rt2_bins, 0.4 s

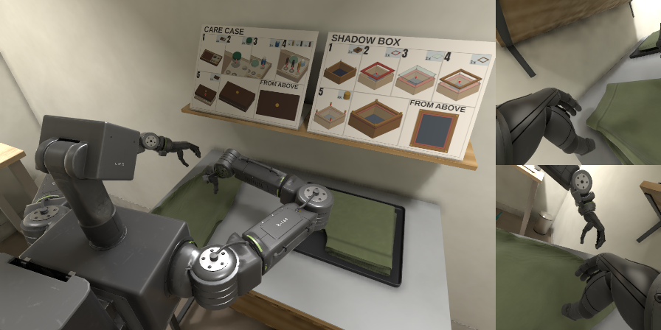R 502 5 99, -3 14 -99, 69 72 8, 50, tips 12 8 104, 18 71 105, 3 70 105, -11 71 102, -24 74 92. L 650 159 85, 11 -36 -93, -79 53 -30, 50, tips 12 -8 105, 18 -70 105, 3 -71 105, -11 -71 102, -23 -73 92. Base. Camera -197 -379 782, 76 26 -60, 30 -95 -3

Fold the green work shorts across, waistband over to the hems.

0 171 114 119 132 136 89 96 128 128 128 128 128 128 128 129 128 128 129 128 128 128 128 135 115 123 132 149 157 95 128 128 128 128 127 128 128 128 128 129 127 128 128 128 128 128 128 128
